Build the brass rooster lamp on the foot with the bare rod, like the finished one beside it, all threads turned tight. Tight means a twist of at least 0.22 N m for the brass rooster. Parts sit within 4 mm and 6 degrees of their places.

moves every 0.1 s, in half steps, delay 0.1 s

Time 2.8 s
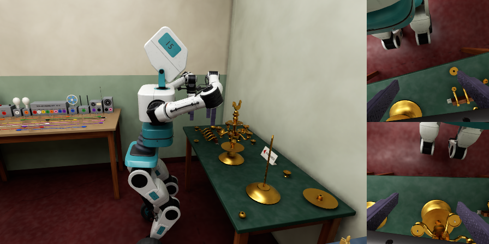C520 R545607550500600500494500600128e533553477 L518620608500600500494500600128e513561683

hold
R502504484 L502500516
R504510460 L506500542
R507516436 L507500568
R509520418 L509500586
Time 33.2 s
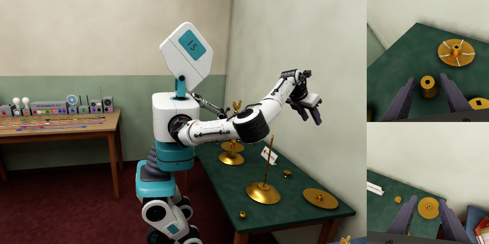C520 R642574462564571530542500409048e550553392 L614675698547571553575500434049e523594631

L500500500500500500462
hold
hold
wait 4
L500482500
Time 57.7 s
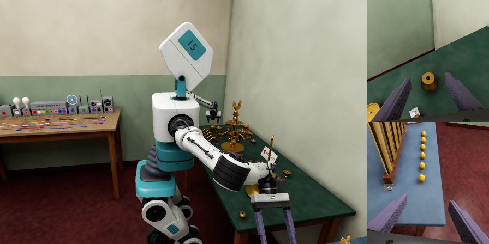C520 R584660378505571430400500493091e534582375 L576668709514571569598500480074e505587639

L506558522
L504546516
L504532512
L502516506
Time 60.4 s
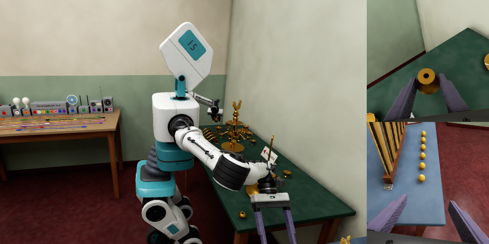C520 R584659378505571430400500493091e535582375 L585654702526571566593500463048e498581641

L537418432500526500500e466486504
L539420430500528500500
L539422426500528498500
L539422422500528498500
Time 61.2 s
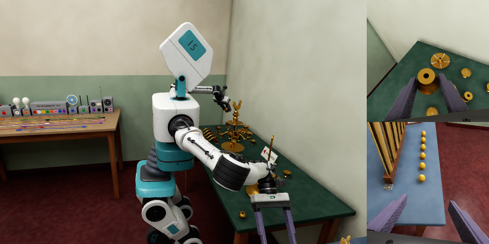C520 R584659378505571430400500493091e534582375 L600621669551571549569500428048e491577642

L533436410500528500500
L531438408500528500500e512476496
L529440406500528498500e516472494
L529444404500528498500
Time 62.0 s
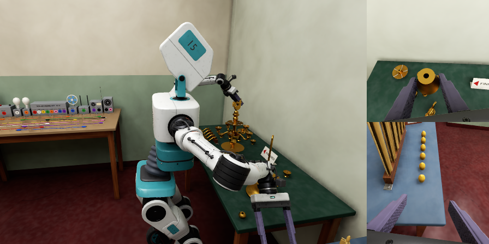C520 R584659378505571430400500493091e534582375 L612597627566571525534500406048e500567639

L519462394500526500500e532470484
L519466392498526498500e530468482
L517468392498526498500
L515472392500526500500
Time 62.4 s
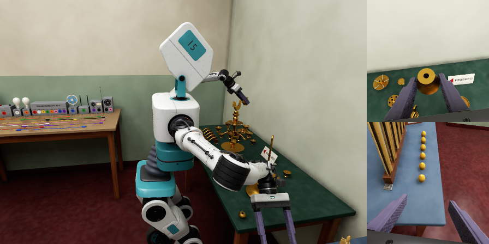C520 R584660378505571430400500493091e534582375 L616590603570571511516500401048e508561635

L513476390500524500500
L511480388500524500500
L509482388500524500500e538474472
L509484388500524498500e538472468
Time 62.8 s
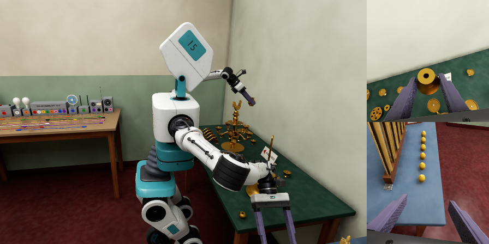C520 R584659378505571430400500493091e534582375 L619586579570571498497500400048e517555629

L509486386498524498500e540476466
L507490386498524500500e542480462
L505494388500524500500e544484460
L503496388500524498500e544486456
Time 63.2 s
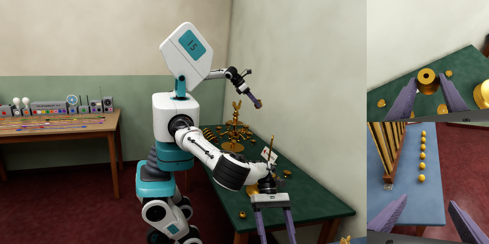C520 R584660378505571430400500493091e535582375 L621584554569571486479500402048e527550620

L503496388498524500500e542486454
L503500388500522500500
L501502388500522498500
L499502388500522498500
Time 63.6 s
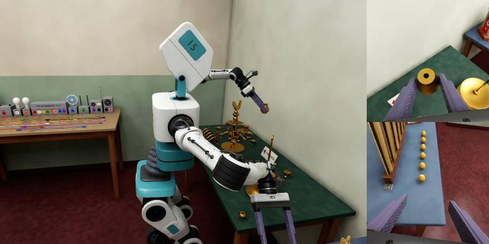C520 R584660378505571430400500493091e535582375 L621584530566571474463501407048e537548609

L499504388498522500500e540494440
L501506388498522500500e539496438
L499508388500522498500e537502436
L497508388500522498500e535506432
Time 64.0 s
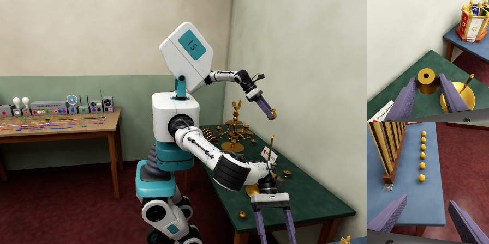C520 R584660378505571430400500493091e535582375 L621586505560571464448500415048e545548595

L497508390498522498500e533508430
L497510396498520500500e529510432
L497510414498516500500e522510440
L497506434498512498500e516510456
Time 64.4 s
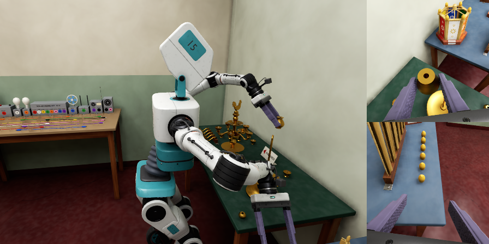C520 R584660378505571430400500493091e534582375 L621588483554571455436500423048e552550580

L498502466500508498500e508506478
hold
L500498502
hold
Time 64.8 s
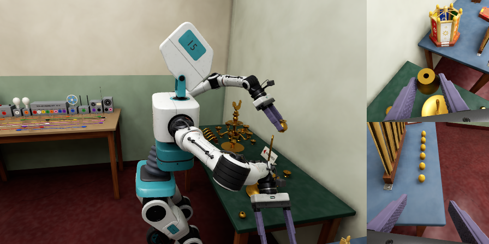C520 R584660378505571430400500493091e535582375 L620589478553571453433500425048e553550577

L496498502
L480502506
L462504512
L462510512
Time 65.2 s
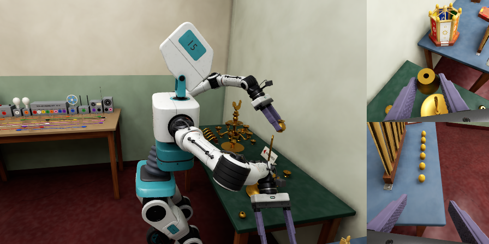C520 R584660378505571430400500493091e535582375 L616589479553571453433500425048e552549580

L472514508
L486518502
L496516502
L500516500
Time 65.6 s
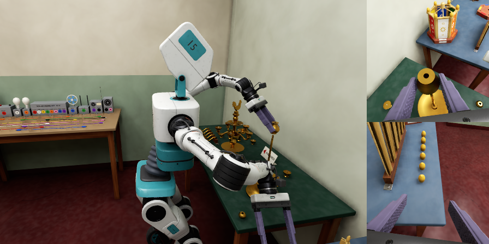C520 R584660378505571430400500493091e534582375 L612593480553571453433500425048e551550583

L500518500
L498528500e502506502
L498542500e504510504
L500566500e510524502
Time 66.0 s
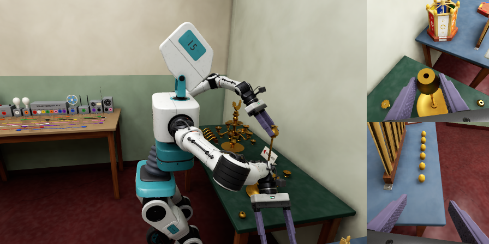C520 R584659378505571430400500493091e534582375 L612599480553571453433500425048e552552583

L500590500e514536502
L500604500e516544500
L498608500e516546498
L498610502
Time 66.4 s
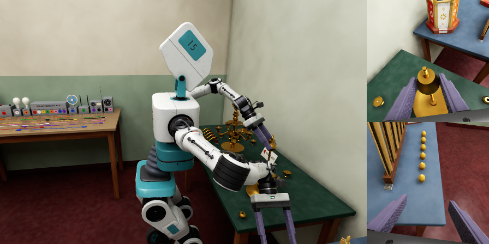C520 R584660378505571430400500492091e534582375 L613621480553571453433500425048e556561583

L498608502
L500606500
L500600500
L498578500
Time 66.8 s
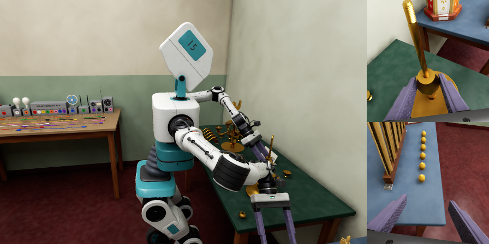C520 R584659378505571430400500492091e534582375 L613645480553571453433500425048e559575581

L498552500500500500526
L500526502
hold
hold
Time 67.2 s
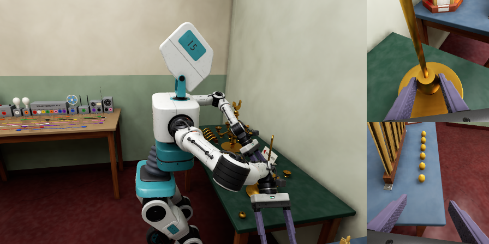C520 R584659378505571430400500493091e534582375 L613652480553571453433500425066e559580581

hold
hold
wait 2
R514478518502488500500 L484478516500496500500
R530456536506474500500 L468454534500492502460
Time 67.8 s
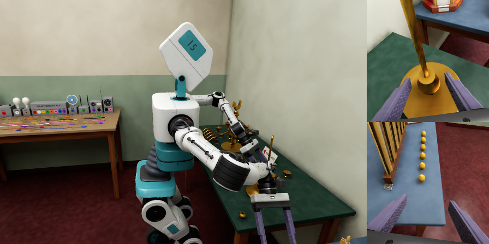C520 R586658380508571430401500489091e534582375 L611650482553571454434500425074e559579582

R538434550508466502500 L454436552502482504460
R544424556510464504500 L447434564504472506460
R544418558510464504500 L443436572506464508500
R540414558510466504500 L441440580508458512470
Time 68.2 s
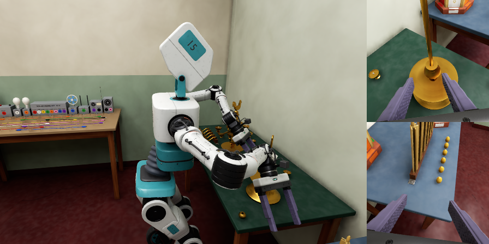C520 R594642392523576440407499463091e533579374 L600636495558573466450500414040e555568590

R534412556510468504500 L441444584506454514500
R532410552510470504500e506468506 L441450586506452514500
R528408550510472506500 L439456588506450516500
R524406550510472506500 L437460587504448518500e476450512
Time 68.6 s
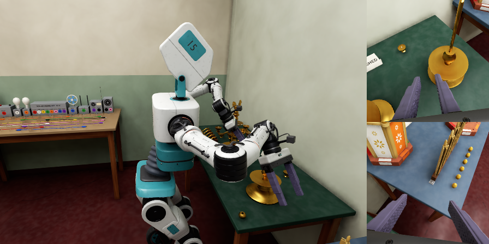C520 R601622403533582452418500443091e534573375 L588625513559580489482499402032e550557594

R520406550508472506500 L437464589502448520500e472456518
R518404548506474506500 L435468589502448520500
R518404548506474506500 L433472593500448520500
R516404546504474504500 L433474595498446520500
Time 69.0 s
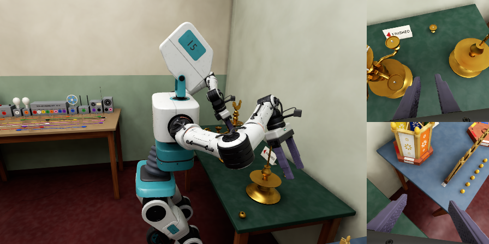C520 R605601414537586464431500427091e538564379 L574617532548587509520499402032e543550601

R512402546504474502500 L433478597494446522500
R508402546502474502500 L435482597492446522500e443496568
R508402546500472502500e504438530 L439486602490444520500
R506404542500472500500e490428530 L445492604490444518500
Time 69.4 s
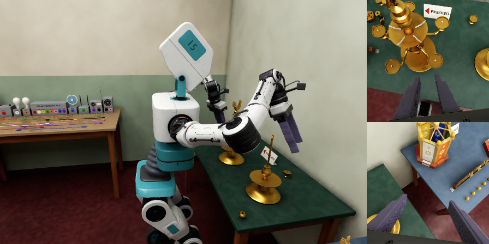C520 R607580424542587474448500415091e541553385 L560613554529594518557499418032e531549616

R502416536500476498500e490444526 L453498606488444516500
R502436530500480498500e498464522 L463502608488444514500
R502466516 L477508610488444512500
R502488504500496500500 L491512610490444510500
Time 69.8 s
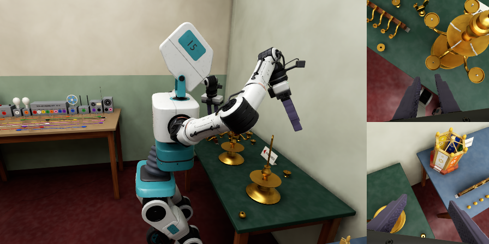C520 R607566431546587480461500408091e540544390 L552613577512598517585499448032e512559632

L505518608492444508500
L517522606494446504500
L527526604496448502500
L537528602498450500500
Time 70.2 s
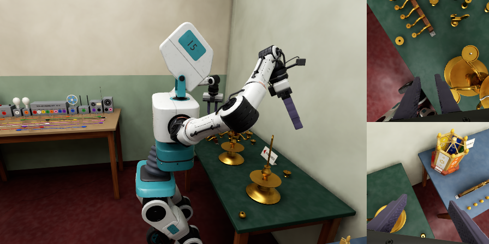C520 R608565430546587481461500408091e540544390 L555618600502599513599500486032e500569639

L547530598500452500500e490512504
L555532596502454500500
L561532593504456500500
L563534589504458500500
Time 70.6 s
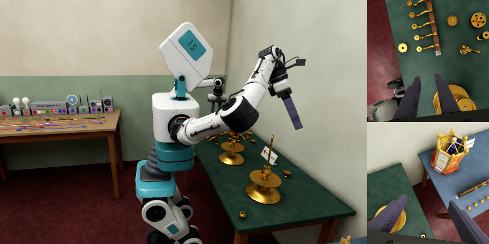C520 R608566430546587481461500408091e540544390 L566624620496599512598501521032e500571640

L567534583506460500500
L567534577508464500500
L558528560506472500500
L542520542504480498500
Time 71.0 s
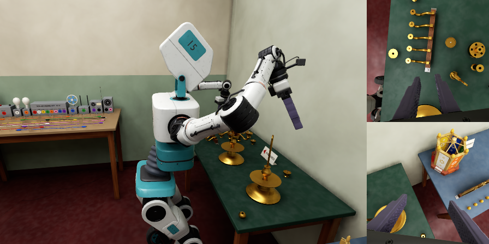C520 R608566430546587481461500408091e540544390 L579631636491599513589502546032e511572636

L524510524504490498500
hold
hold
hold
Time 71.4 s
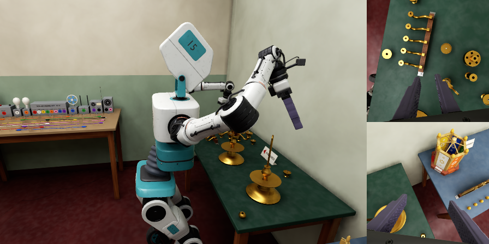C520 R608566430546587481461500408091e540544390 L582632639491599515587501550032e513572635

B499500502
B495500510
B490500521
R498498502 B485500533
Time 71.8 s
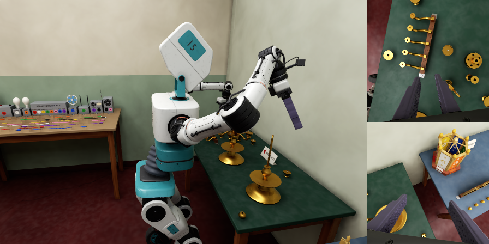C520 R608566434546587482464500407091e541544391 L576633642491598515585500552032e507572636

L496500502 B481499544
R500500502 B477499553
R500500502 L498500500500498500500 B473498560
B470498567
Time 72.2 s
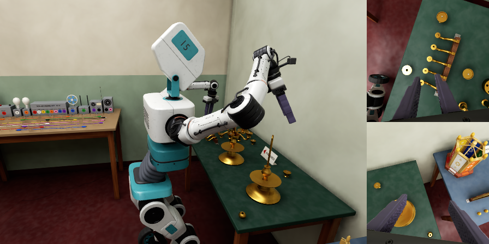C520 R608566453548587489479500402091e549544400 L544633653489599513576500565032e477572636

L498500500 B468498572
B467498576
B466497578
R500500500 B465497578
